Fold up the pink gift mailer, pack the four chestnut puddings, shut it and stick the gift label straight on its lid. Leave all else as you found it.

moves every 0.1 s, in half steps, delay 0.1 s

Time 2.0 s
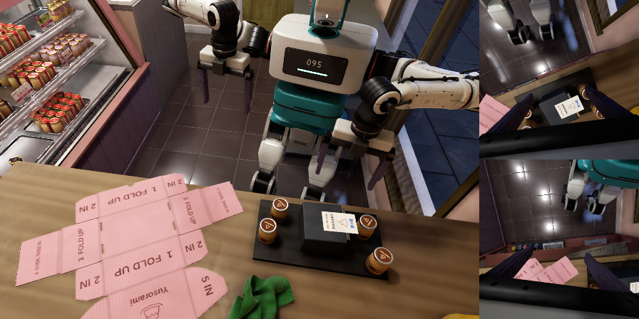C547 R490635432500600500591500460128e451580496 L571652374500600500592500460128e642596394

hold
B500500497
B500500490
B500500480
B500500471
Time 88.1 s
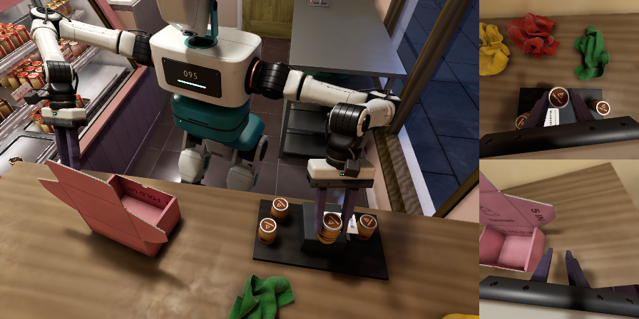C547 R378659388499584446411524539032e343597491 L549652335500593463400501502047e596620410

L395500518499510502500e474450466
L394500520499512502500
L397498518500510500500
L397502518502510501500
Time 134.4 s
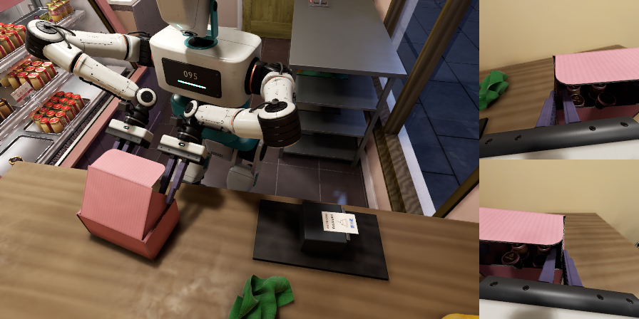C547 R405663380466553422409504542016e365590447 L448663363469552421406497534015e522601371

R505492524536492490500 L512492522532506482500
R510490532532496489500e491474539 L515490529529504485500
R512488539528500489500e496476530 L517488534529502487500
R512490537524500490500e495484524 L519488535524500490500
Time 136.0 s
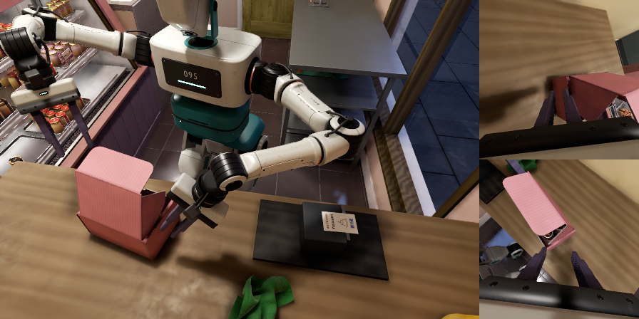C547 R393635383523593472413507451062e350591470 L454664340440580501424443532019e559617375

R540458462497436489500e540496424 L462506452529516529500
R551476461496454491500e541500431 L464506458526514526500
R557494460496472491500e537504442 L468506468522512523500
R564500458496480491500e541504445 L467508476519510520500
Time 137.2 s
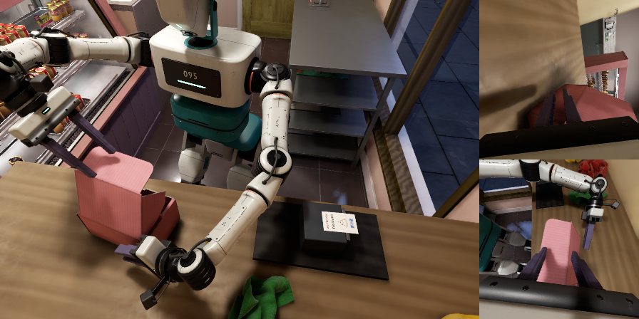C547 R419627364551586492462514408062e371593440 L425676332421550536454413519019e520636370

R501506496 L481514515
R505512489 L464526531
R506516485 L463530541
R506518487 L472524540
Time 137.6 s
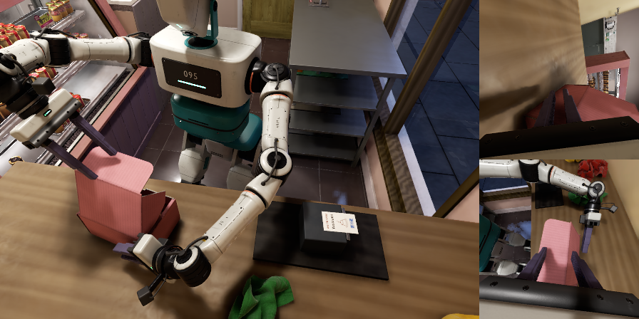C547 R420628363551586492462514408062e371594439 L421679336421550536454413519019e520638370

R506530502 L484514527
R508544517498500501494
R508550523496500501500
R508548523493500502500
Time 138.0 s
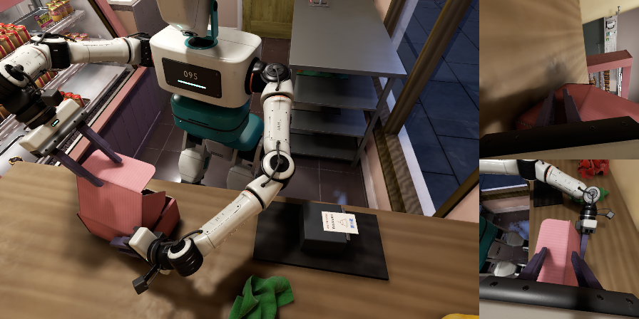C547 R422635363550586491462513408062e369596439 L417682341421550536454413519019e523640370

R506542516483500508500
R503536511473500513500
R502534507469498514500
R501534504472498511500e471500537
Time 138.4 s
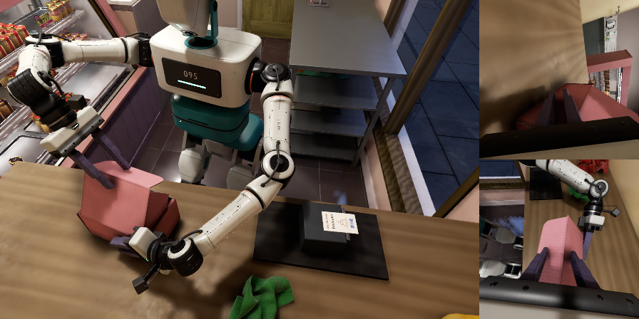C547 R423644367546587480461499408056e360599447 L417682341421550536454413519019e523640370

R498544499483500508500
R496548493
R496534493
hold
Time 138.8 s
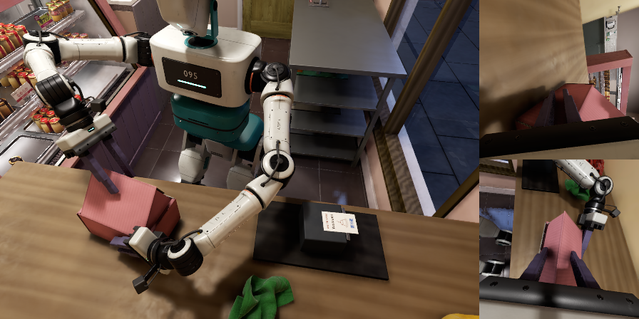C547 R423652368541586468462484409056e356601452 L417682341421550536454413519019e522640370

hold
hold
R500514500488500505500
R502522507478500510508
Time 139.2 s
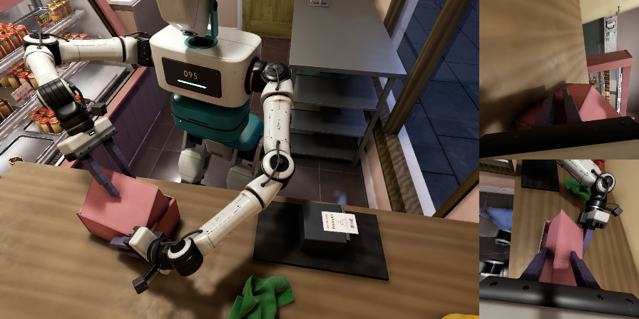C547 R423654367541585467463483409056e355601452 L417682341421550536454413519019e523640370

R504522514479500508500
R507520519488500505500
R510518524504500499500
R511516528521500492500 L505496497
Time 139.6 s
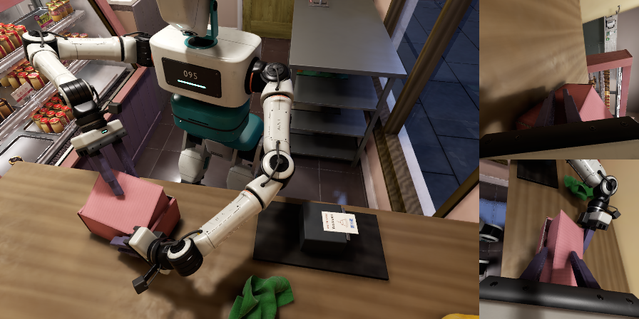C547 R425658371537582457464470412062e352602458 L417682341421550536454413519019e522640370

R507518519531500488500 L531472480
R505520512535500487500 L559444463
R504522507535500487500 L573432454
R503522505532500489500 L576434459
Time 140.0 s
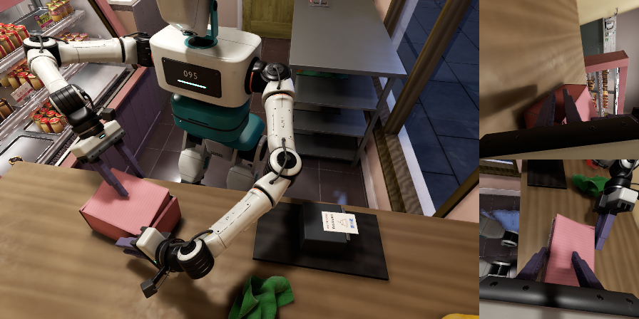C547 R426662374544586475462492408064e353604454 L426674336421550536454413519019e526637369

R502520501521500492500 L583440472499496502500
R502516501512500495500 L591450487501492504500
R500514500 L598466505500490506500
R500510500504500499500 L600480522500488506500
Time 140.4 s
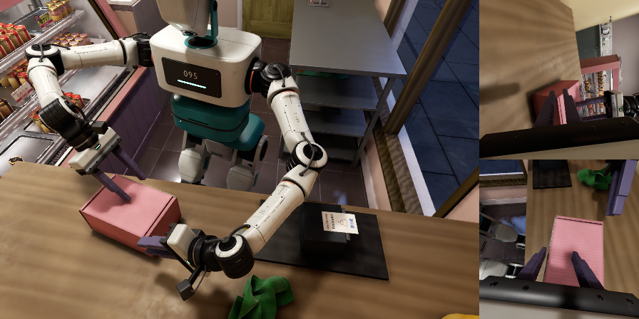C547 R426665375549586486462507408064e356608449 L445662331419548532455413517019e541631370

R500486500 L601484527500484508500
R495460496502500501460e506476500 L601484527502484509500
R466450482497500510460 L602484529502486509500
R432458468493500519460 L602484529500486508500
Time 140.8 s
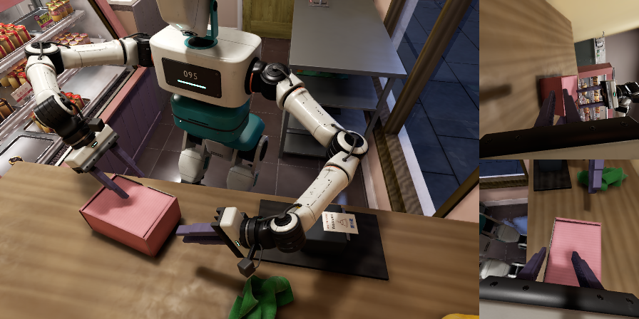C547 R425661374548587487462508408062e357606449 L467658337413544522458410512019e568632381

R417464462491500523461 L601484527500486508500
R419468464493498523500 L601484527500486508500
R452480478496498513500 L603484525500486508500
R484492491 L603484525500486508500
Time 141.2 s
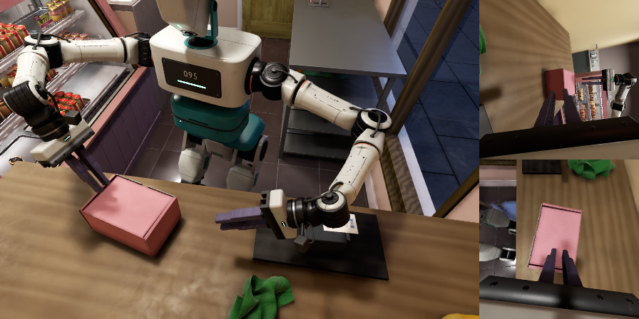C547 R408653366534592483462497407012e359600448 L490655343408538510462408508019e588627398

R498500499 L602482527502486509500
L602484527502486509504
L604490523500486508500e531466582
L605494520500484508500
